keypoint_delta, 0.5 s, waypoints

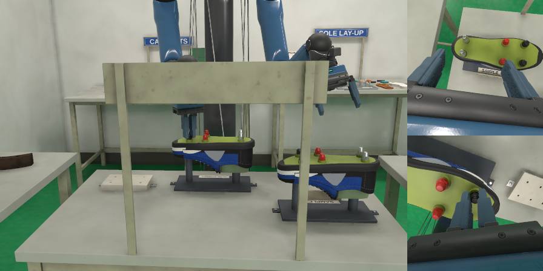R -54 333 1271, 0 100 0, -91 0 -42, 14. L 391 219 1126, 14 77 -63, -98 21 5, 94. Base. Camera 1304, 0 26 97, 100 2 0

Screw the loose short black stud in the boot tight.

R500501500509499507492499493 L500500500 B500500500
